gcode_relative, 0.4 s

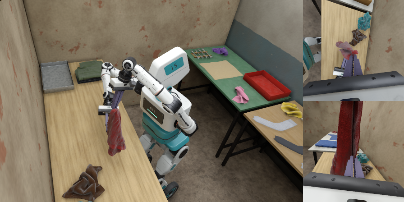R 448 -58 1059, 53 82 -22, 84 -53 5, 4. L 434 -16 1281, 33 -1 -95, 94 -5 33, 4. Base. Camera 939 748 2134, -54 -53 -66, -76 64 11

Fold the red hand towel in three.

T1 G91 G1 X4.9 Y-13.6 Z9.3 A-6.7 B-1.1 C-0.3 S6.2
T2 G91 G1 X2.2 Y10.9 Z-2.1 A5.6 B-0.5 C-13.7 S0.0
